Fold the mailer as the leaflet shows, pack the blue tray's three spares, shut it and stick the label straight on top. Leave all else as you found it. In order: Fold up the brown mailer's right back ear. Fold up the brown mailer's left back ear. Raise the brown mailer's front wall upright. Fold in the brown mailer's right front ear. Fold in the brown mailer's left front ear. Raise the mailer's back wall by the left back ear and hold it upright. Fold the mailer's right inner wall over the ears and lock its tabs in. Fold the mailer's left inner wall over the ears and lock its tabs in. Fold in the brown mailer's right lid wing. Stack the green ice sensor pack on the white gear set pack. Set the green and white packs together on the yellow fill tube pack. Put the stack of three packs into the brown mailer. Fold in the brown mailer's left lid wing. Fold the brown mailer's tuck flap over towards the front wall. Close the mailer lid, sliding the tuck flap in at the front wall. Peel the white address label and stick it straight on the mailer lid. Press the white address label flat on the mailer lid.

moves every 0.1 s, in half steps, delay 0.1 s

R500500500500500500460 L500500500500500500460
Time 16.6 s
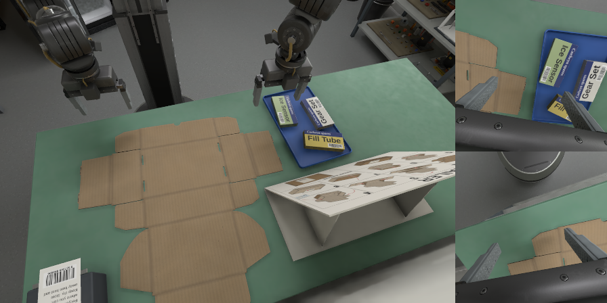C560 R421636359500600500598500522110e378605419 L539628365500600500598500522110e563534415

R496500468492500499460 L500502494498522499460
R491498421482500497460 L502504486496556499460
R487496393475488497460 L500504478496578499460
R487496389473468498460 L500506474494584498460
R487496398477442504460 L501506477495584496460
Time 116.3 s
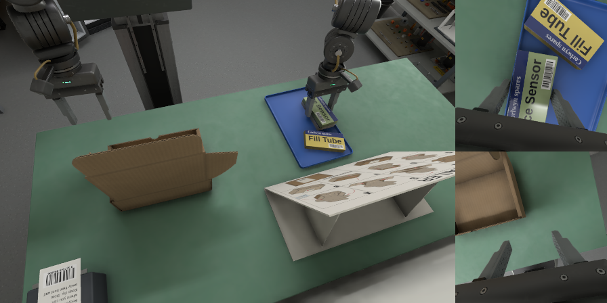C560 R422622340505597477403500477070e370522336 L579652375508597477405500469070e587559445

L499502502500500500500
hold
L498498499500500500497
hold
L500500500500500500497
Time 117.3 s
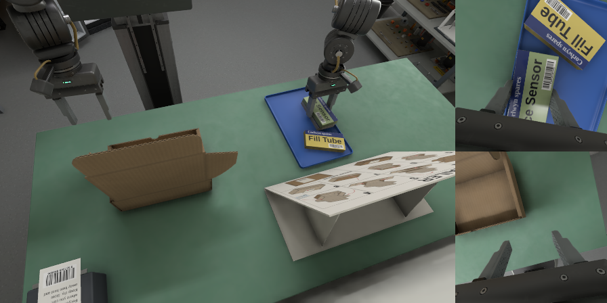C560 R422622340505597477403500477070e370522336 L579652375507597477405500469059e587559445

L500482500
L499470502
L498466499500496500500
L498472488500470500500
L500482474500442500500
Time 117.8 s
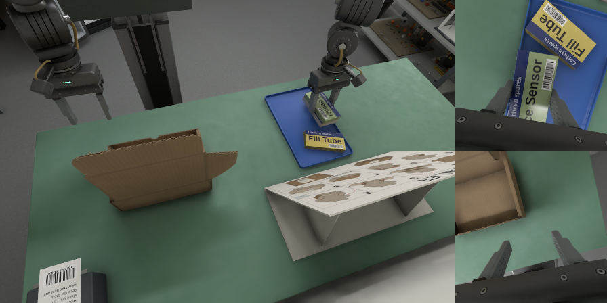C560 R422622340505597477403500477070e370522336 L579646375508597477406500465058e587557446

L498490467501432498500
L499496465501430498500e484484422
L499498465500428500500e480486421
L498498467500432500500e479488429
L499498482500458500500
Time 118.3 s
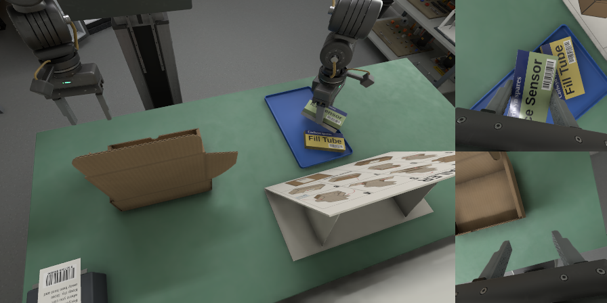C560 R422622340505597477403500477070e370522336 L579645366520597487445500416058e584554429

hold
L499498502
hold
hold
hold
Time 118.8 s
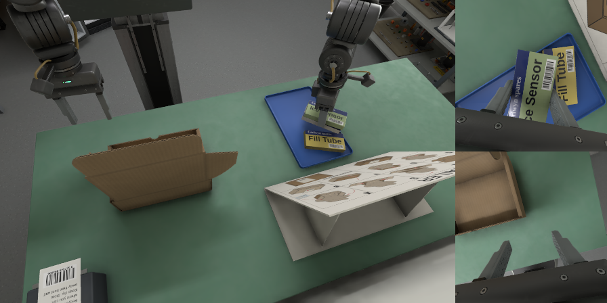C560 R422622340505597477403500477070e370522336 L579644365521597490456500410058e582553424

hold
hold
hold
L498498478500486500500
L500500452500472500500
L502500442501470498500
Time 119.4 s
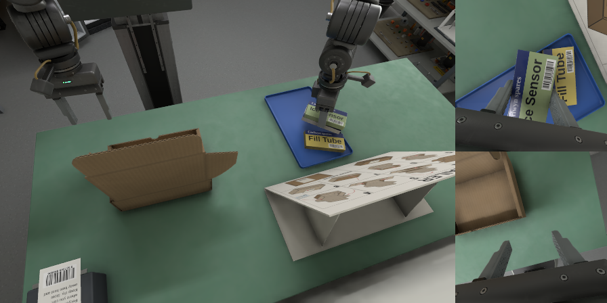C560 R422621340505597477403500477070e370523336 L579644363522597490460500408058e581553422

L503500445499470497500
L502508453498468499500
L502516464500472500500
L501514481500482500500
L500506494498494499512
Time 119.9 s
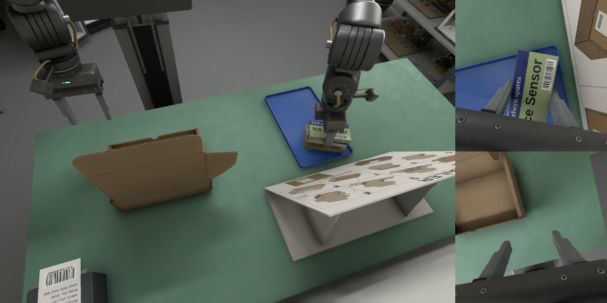C560 R422622340505597477403500477070e370522336 L580647349524597497487500401058e573556405

L500502500
hold
hold
L500504500
L500518500
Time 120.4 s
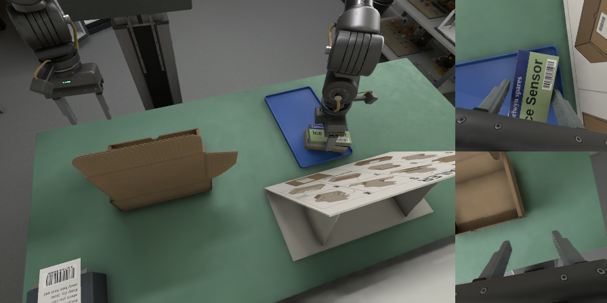C560 R422622340505597477403500477070e370522336 L580648349524597497490500400070e573556404

L500532500
L500528500
L500518500
hold
hold
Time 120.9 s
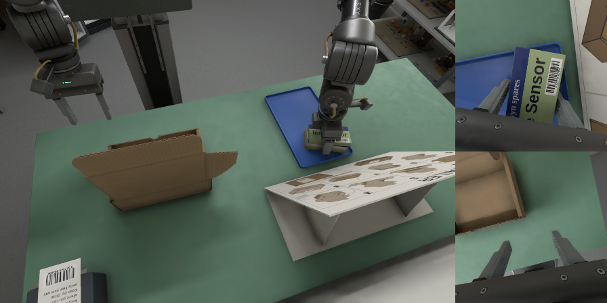C560 R422622340505597477403500477070e370523336 L580654348524597497490500401070e572560403

L499500502500500500497
hold
L500500500500500500497
hold
L498498499500500500497
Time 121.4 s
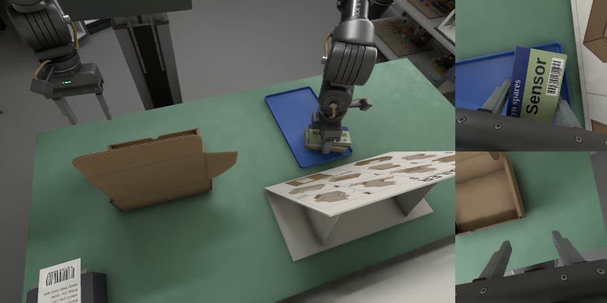C560 R422622340505597477403500477070e370523336 L580654349524597497490500401064e573560404

hold
L500500500500500500497
hold
L500500500500500500497
hold
hold
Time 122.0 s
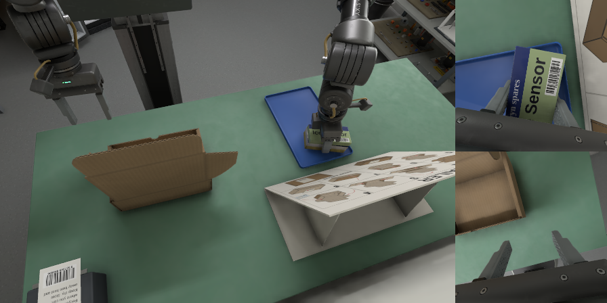C560 R422622340505597477403500477070e370522336 L580654348524597497490500401058e572560403

L500492500
L500480500500502500500
L500446500500510500500
L496418500500520500500e509448521
L475410498500526500500e504440517
L454420497500528500500e495438507
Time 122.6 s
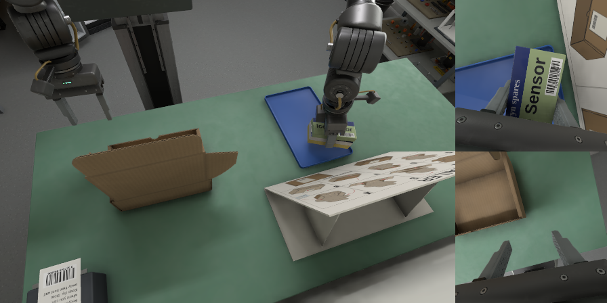C560 R422622339505597477403500477070e370523336 L580644348524597496482500402058e574554406

L436434494500528500500e488444497
L421448492500526500500e481448488
L415458492500526500500e474452479
L409466491500526500500e472462474
L408478493502526501500e471478469
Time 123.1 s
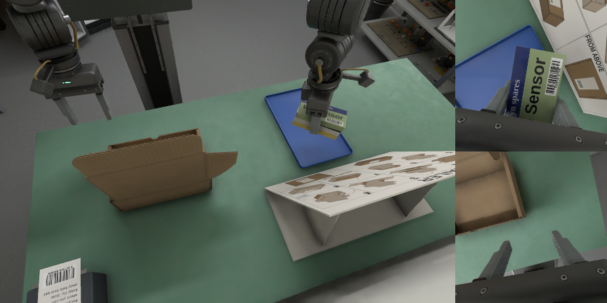C560 R422622339505597477403500477070e370522336 L562627347522597489458500409058e570539405

L407486490502526501500e469482466
L408492489500526500500e466486462
L405498490500526500500e463490459
L404500492500526500500e456478459
L402498491500526500500e448470458
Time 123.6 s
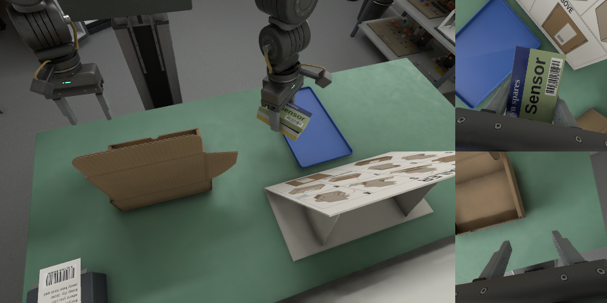C560 R422622340505597477403500477070e370522336 L537624344519597485437500422058e561534396

L404498492500526500500e446478457
L404500492502526501500e446490457
L407500490501526503500e446496459
L407500490499528502500e442494462
L406500492500528500500
